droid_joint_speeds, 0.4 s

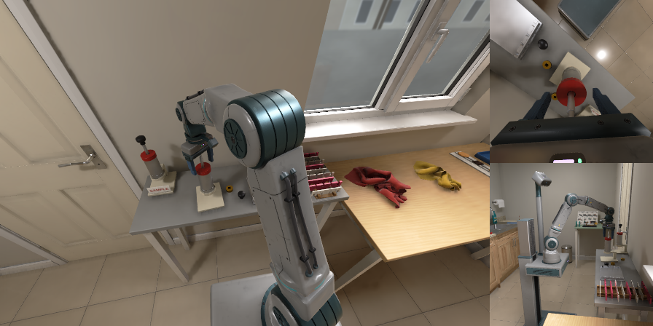R joints -25 22 1 91 0 67 159, 527 223 227, 0 0 -100, -72 69 0, 82. Torso joints 526. Base. Camera 6 137 684, 74 -12 -67, -16 -99 0

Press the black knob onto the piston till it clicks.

[0.20, -0.09, 0.24, -0.24, -0.14, 0.38, -1.56, 0.32, 0.000, 0.000, 0.000, 0.000]
